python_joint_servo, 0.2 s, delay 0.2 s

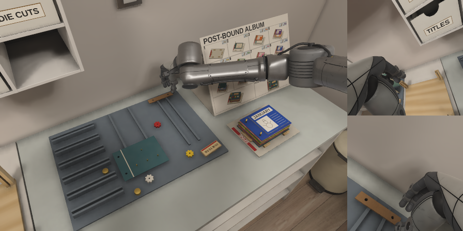R joints 36 53 -50 79 31 -55 65, 729 -466 838, 0 0 -100, 92 -40 0, 29, tips 15 28 135, 25 73 135, 7 73 136, -12 73 131. L joints 64 64 -48 117 58 -85 63, 673 250 1166, 0 0 -100, -100 0 0, 104, tips 9 10 133, 25 -112 135, 7 -113 135, -11 -113 131. Torso joints 788. Base. Camera 280 118 1473, 40 -54 -74, -81 -59 0
right.servo_j([0.634, 0.932, -0.865, 1.371, 0.542, -0.960, 1.127])
right.gripper.move(0.029)
right.move_thumb(0.015, 0.028, 0.135)
right.move_index(0.025, 0.073, 0.135)
right.move_middle(0.007, 0.073, 0.136)
right.move_ring(-0.012, 0.073, 0.131)
left.servo_j([1.121, 1.118, -0.838, 2.050, 1.020, -1.492, 1.101])
left.gripper.move(0.104)
left.move_thumb(0.009, 0.010, 0.133)
left.move_index(0.025, -0.112, 0.135)
left.move_middle(0.007, -0.113, 0.135)
left.move_ring(-0.011, -0.113, 0.131)
torso.move(0.788)
base.move(0.000, 0.000, 0.000)

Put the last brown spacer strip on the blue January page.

right.servo_j([0.636, 0.916, -0.869, 1.338, 0.539, -0.941, 1.119])
